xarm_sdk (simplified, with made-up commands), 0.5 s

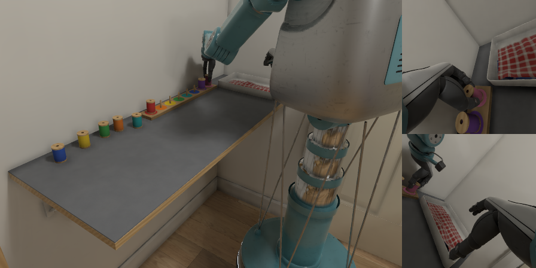R 381 -63 136, 46 -22 -86, 78 -36 51, 96, tips 16 -12 123, 21 106 124, 4 106 125. L 627 80 52, 3 -2 -100, -94 35 -3, 26, tips 15 -24 124, 22 -64 126, 3 -65 125. Base. Camera -520 757 461, 77 -43 -47, -48 -88 3
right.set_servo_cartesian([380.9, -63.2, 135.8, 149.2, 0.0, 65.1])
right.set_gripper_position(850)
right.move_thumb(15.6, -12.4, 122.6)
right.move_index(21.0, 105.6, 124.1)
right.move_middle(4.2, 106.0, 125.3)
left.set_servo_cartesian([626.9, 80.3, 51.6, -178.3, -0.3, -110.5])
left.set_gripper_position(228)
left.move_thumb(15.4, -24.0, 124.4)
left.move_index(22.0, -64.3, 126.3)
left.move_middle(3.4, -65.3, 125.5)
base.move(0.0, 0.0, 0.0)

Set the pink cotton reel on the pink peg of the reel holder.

right.set_servo_cartesian([381.2, -63.2, 135.9, 149.2, 0.0, 65.1])
right.move_thumb(15.7, -11.7, 123.5)
right.move_index(20.9, 105.8, 124.7)
right.move_middle(4.3, 106.2, 125.2)
left.set_servo_cartesian([627.0, 80.3, 49.8, -178.3, -0.4, -110.4])
left.set_gripper_position(98)
left.move_thumb(16.8, -34.9, 122.3)
left.move_index(21.4, -57.2, 124.3)
left.move_middle(4.4, -61.3, 123.5)
